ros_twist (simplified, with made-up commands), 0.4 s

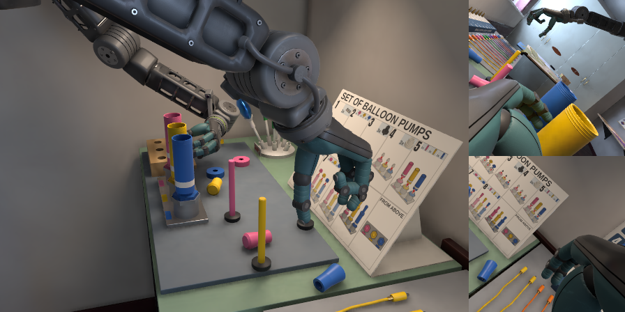R 464 -488 1015, 0 -1 -100, 97 26 0, 59, tips 15 10 124, 24 84 125, 6 84 125, -10 40 66. L 346 28 922, -93 -32 -16, -32 95 -2, 60, tips 16 -9 124, 24 -84 125, 6 -84 125, -10 -40 66. Base. Camera 221 -912 1285, 25 89 -38, 96 -27 -1

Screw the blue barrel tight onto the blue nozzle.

right_twist: {linear: {x: 0.000, y: 0.000, z: 0.000}, angular: {x: 0.00, y: 0.00, z: 0.00}}
right_gripper: {position: 0.059}
right_thumb: {thumb_x: 0.000, thumb_y: 0.000, thumb_z: 0.000}
right_index: {index_x: 0.000, index_y: 0.000, index_z: 0.000}
right_middle: {middle_x: 0.000, middle_y: 0.000, middle_z: 0.000}
right_ring: {ring_x: 0.000, ring_y: 0.000, ring_z: 0.000}
left_twist: {linear: {x: -0.024, y: 0.001, z: 0.000}, angular: {x: 0.00, y: 0.00, z: 0.00}}
left_gripper: {position: 0.060}
left_thumb: {thumb_x: 0.000, thumb_y: 0.000, thumb_z: 0.000}
left_index: {index_x: 0.000, index_y: 0.000, index_z: 0.000}
left_middle: {middle_x: 0.000, middle_y: 0.000, middle_z: 0.000}
left_ring: {ring_x: 0.000, ring_y: 0.000, ring_z: 0.000}
cmd_vel: {linear: {x: 0.032, y: -0.001}, angular: {z: 0.000}}
